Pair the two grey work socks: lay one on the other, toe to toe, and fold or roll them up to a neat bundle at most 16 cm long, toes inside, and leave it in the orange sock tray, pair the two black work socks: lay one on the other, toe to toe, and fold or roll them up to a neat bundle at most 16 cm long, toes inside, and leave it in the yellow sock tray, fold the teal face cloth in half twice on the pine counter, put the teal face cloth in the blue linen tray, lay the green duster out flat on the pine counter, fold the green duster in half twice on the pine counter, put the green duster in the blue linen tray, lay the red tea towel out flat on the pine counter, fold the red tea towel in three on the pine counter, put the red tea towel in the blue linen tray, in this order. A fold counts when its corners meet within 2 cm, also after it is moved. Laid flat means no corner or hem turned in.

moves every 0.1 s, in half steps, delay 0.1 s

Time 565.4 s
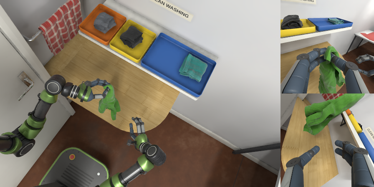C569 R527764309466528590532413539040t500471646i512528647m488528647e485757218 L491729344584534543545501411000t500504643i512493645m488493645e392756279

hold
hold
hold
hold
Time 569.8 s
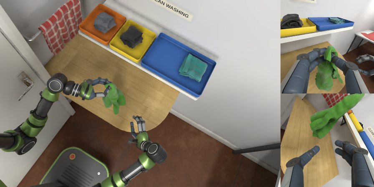C569 R528765311466528590532414539040t500471646i512528647m488528647e485757218 L492730346584534543545500411000t500504643i512493645m488493645e392756279

hold
hold
hold
hold
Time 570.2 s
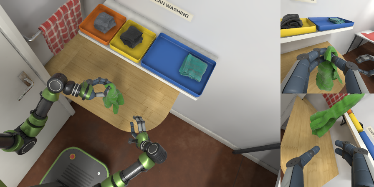C569 R528765311466528590532414539040t500471646i512528647m488528647e485757218 L492730346584534543545500411000t500504643i512493645m488493645e392756279

hold
hold
hold
hold
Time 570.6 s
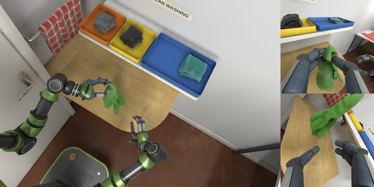C569 R528765311466528590532414539040t500471646i512528647m488528647e485757218 L492730346584534543545500411000t500504643i512493645m488493645e392756279

hold
hold
hold
hold
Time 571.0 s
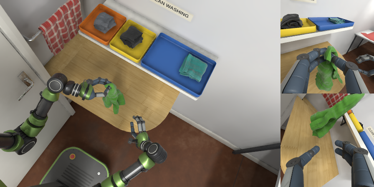C569 R528765311466528590532414539040t500471646i512528647m488528647e485757218 L492730346584534543545500411000t500504643i512493645m488493645e392756279

hold
hold
hold
hold
